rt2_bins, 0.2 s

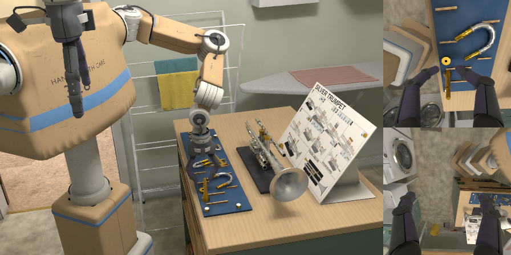R 297 -260 568, 0 0 -100, -57 82 0, 126, tips 0 -74 146, 0 74 147. L 281 244 68, 0 0 -100, 85 52 0, 33, tips 0 25 146, 0 -24 146. Base. Camera 728 -716 784, -40 80 -44, 91 42 -6

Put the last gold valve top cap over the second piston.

0 128 128 128 128 128 128 0 128 128 128 128 128 128 127 129 114 128 128 128 189 128 128 128 128 128 128 128 128 128
